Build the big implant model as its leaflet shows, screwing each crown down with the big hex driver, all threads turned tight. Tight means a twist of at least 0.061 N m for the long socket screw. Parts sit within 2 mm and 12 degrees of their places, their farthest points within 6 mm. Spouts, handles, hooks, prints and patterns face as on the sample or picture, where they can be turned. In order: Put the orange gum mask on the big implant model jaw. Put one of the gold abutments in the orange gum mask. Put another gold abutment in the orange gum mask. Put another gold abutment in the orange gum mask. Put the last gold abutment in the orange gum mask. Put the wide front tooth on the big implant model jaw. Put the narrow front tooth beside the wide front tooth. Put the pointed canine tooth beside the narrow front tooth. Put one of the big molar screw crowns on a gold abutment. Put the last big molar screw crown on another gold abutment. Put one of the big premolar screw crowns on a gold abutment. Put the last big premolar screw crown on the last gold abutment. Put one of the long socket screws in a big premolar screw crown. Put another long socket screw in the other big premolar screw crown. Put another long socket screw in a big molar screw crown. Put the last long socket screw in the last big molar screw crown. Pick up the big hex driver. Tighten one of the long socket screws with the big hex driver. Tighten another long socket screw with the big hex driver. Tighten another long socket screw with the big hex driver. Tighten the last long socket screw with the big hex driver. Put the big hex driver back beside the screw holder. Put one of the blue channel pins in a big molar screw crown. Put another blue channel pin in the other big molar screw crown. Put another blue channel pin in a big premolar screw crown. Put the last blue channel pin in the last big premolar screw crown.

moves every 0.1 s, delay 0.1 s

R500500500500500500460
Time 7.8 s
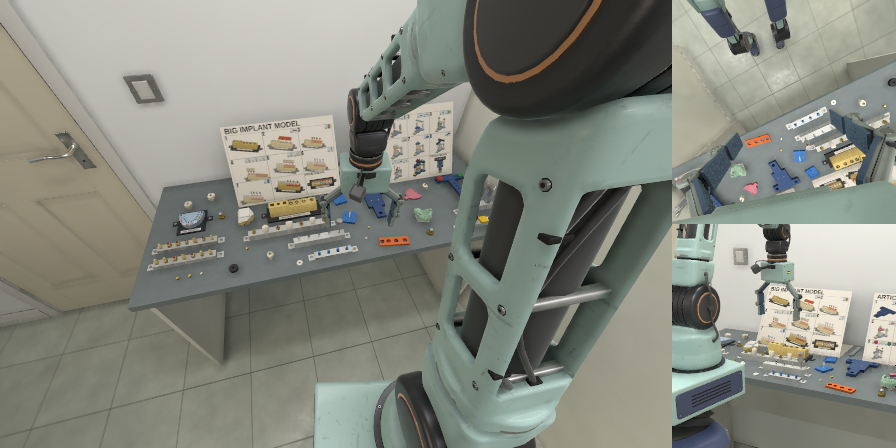C548 R511619358500600500400500498137e524503284

R503504503500497500460
R507510507500491500460
R511516512500486500460
R514520514500483500460
R515521515500482500460
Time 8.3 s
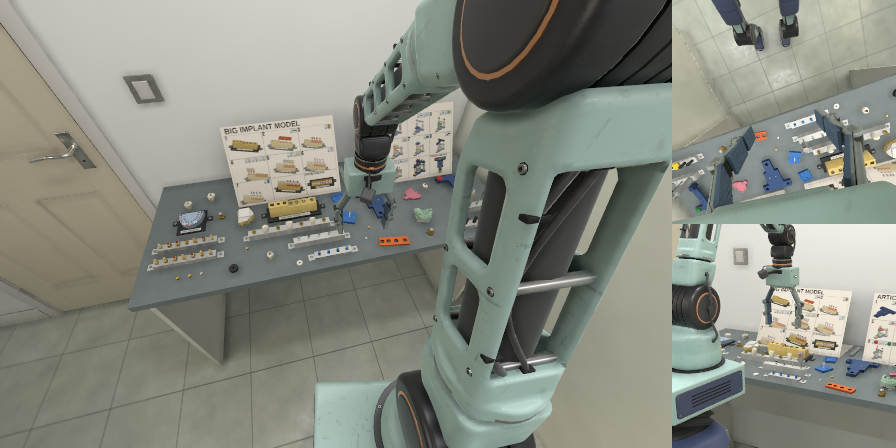C548 R515625362500600500402500480087e525505291

R515521516500481500460
R515521516501481500470
R515521515501481500500
R516521516501481500500
R515521516500481500500
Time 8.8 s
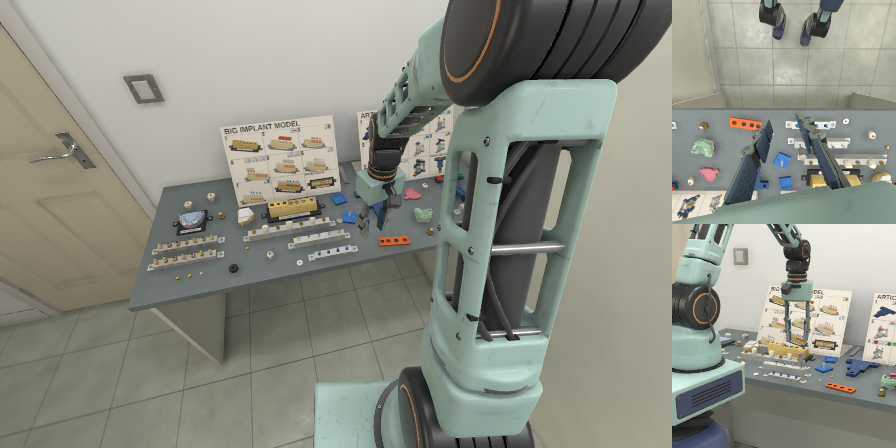C548 R524636371500600500416499446043e529511303

R515522516500481500500
R515522515501481500500
R515521515501481500500
R515521516501481499500
R515522516500481499500
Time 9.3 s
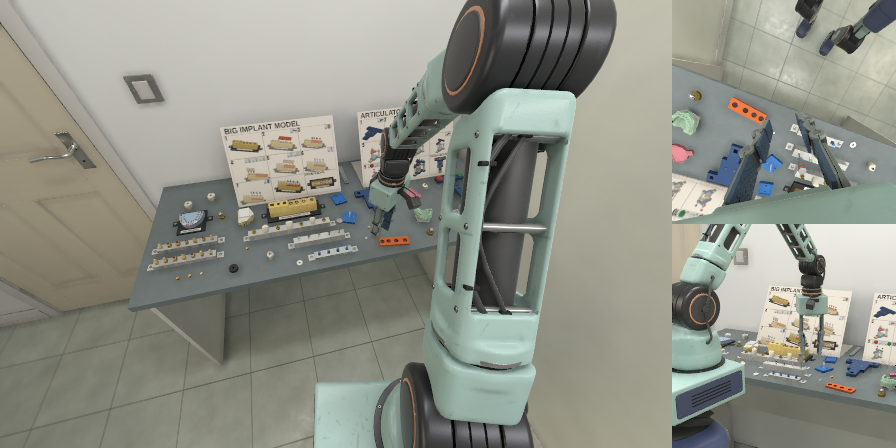C548 R532648379500600500440500420043e535519315

R515522516500482500500
R516521515501482500500
R515521515501481500500
R515522515501481500500
R515523516501481500500
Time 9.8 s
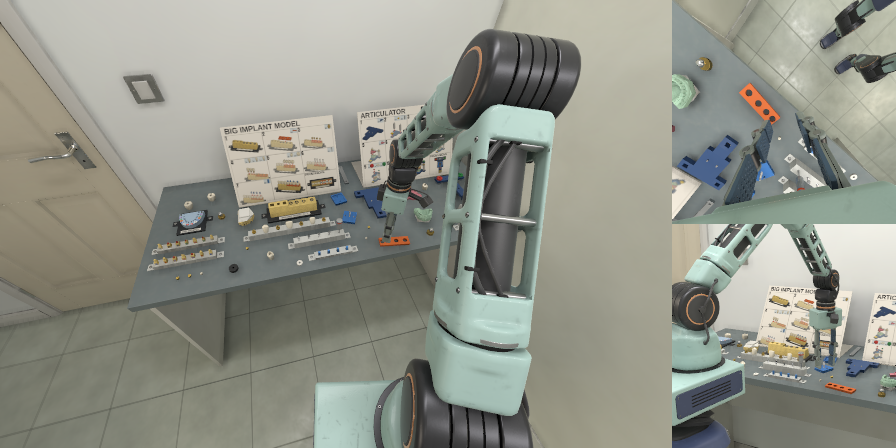C548 R541660388500600500473500404043e543530325

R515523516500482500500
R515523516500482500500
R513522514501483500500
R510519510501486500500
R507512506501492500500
